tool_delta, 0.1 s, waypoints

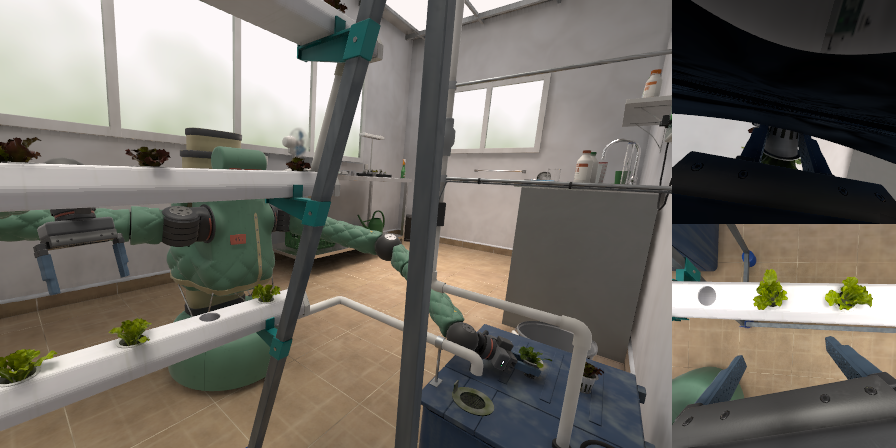R -483 231 587, 30 94 -16, -45 0 -89, 110. L 594 520 806, 94 30 -15, 15 0 99, 39. Camera 549, 1 16 99, 100 -5 0

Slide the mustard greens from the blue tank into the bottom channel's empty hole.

R500500500500500500500 L490500497500501500496
